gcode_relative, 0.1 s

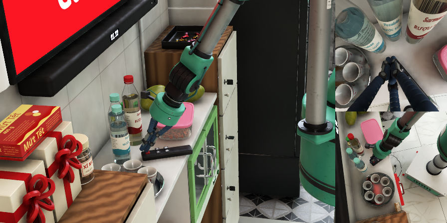R 480 470 39, 36 37 -86, 91 -36 22, 2. Camera -1006 1157 913, 80 -42 -42, -49 -87 -7

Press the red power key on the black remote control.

G91 G1 X0.0 Y0.0 Z0.0 A0.0 B0.0 C0.0 S0.0
